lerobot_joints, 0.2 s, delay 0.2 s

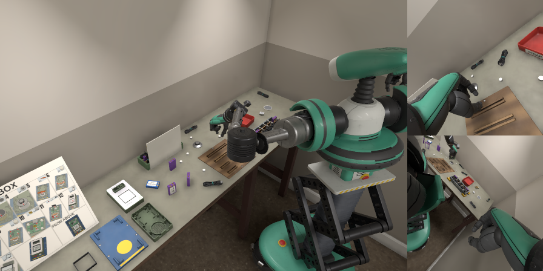R joints 135 122 -71 138 -49 101 166, 211 -331 321, 1 0 -100, 71 71 0, 3, tips 15 34 124, 16 60 125, 6 43 74, -10 40 66, -22 39 60. L joints 77 110 -80 135 51 -62 72, 384 438 105, 1 1 -100, -84 -55 -1, 6, tips 15 -32 125, 16 -62 126, 7 -43 74, -10 -40 66, -22 -39 60. Torso joints 222. Base. Camera -658 815 964, 76 -21 -62, -27 -96 0
{"right_j1.pos": 134.8, "right_j2.pos": 122.2, "right_j3.pos": -70.9, "right_j4.pos": 138.1, "right_j5.pos": -48.9, "right_j6.pos": 100.7, "right_j7.pos": 166.0, "right_grip.pos": 3, "right_thumb_x.pos": 15.2, "right_thumb_y.pos": 33.6, "right_thumb_z.pos": 124.4, "right_index_x.pos": 15.8, "right_index_y.pos": 60.4, "right_index_z.pos": 125.3, "right_middle_x.pos": 6.2, "right_middle_y.pos": 43.3, "right_middle_z.pos": 73.8, "right_ring_x.pos": -9.9, "right_ring_y.pos": 40.0, "right_ring_z.pos": 65.9, "right_little_x.pos": -21.7, "right_little_y.pos": 39.2, "right_little_z.pos": 59.9, "left_j1.pos": 77.2, "left_j2.pos": 110.3, "left_j3.pos": -80.0, "left_j4.pos": 135.4, "left_j5.pos": 51.1, "left_j6.pos": -61.8, "left_j7.pos": 72.3, "left_grip.pos": 6, "left_thumb_x.pos": 15.4, "left_thumb_y.pos": -31.8, "left_thumb_z.pos": 124.7, "left_index_x.pos": 15.8, "left_index_y.pos": -62.4, "left_index_z.pos": 125.7, "left_middle_x.pos": 6.5, "left_middle_y.pos": -43.3, "left_middle_z.pos": 74.1, "left_ring_x.pos": -10.1, "left_ring_y.pos": -40.3, "left_ring_z.pos": 65.8, "left_little_x.pos": -21.7, "left_little_y.pos": -38.9, "left_little_z.pos": 59.7, "t1.pos": 222.0, "forward.pos": 0.0, "left.pos": 0.0, "turn_left.pos": 0.0}

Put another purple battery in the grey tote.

{"right_j1.pos": 134.7, "right_j2.pos": 122.3, "right_j3.pos": -71.2, "right_j4.pos": 138.3, "right_j5.pos": -49.1, "right_j6.pos": 100.5, "right_j7.pos": 165.9, "right_grip.pos": 3, "right_thumb_x.pos": 15.0, "right_thumb_y.pos": 34.2, "right_thumb_z.pos": 124.5, "right_index_x.pos": 15.7, "right_index_y.pos": 60.4, "right_index_z.pos": 125.3, "right_middle_x.pos": 6.6, "right_middle_y.pos": 43.0, "right_middle_z.pos": 73.7, "right_ring_x.pos": -10.0, "right_ring_y.pos": 39.9, "right_ring_z.pos": 66.1, "right_little_x.pos": -21.5, "right_little_y.pos": 39.3, "right_little_z.pos": 60.0, "left_j1.pos": 77.1, "left_j2.pos": 120.6, "left_j3.pos": -82.8, "left_j4.pos": 123.1, "left_j5.pos": 63.1, "left_j6.pos": -47.2, "left_j7.pos": 52.2, "left_grip.pos": 6, "left_thumb_x.pos": 15.3, "left_thumb_y.pos": -32.1, "left_thumb_z.pos": 124.2, "left_index_x.pos": 15.8, "left_index_y.pos": -62.3, "left_index_z.pos": 125.7, "left_middle_x.pos": 6.3, "left_middle_y.pos": -43.3, "left_middle_z.pos": 73.8, "left_ring_x.pos": -10.2, "left_ring_y.pos": -40.0, "left_ring_z.pos": 65.5, "left_little_x.pos": -21.4, "left_little_y.pos": -38.8, "left_little_z.pos": 59.7, "t1.pos": 223.6, "forward.pos": 0.1, "left.pos": -0.1, "turn_left.pos": 0.0}
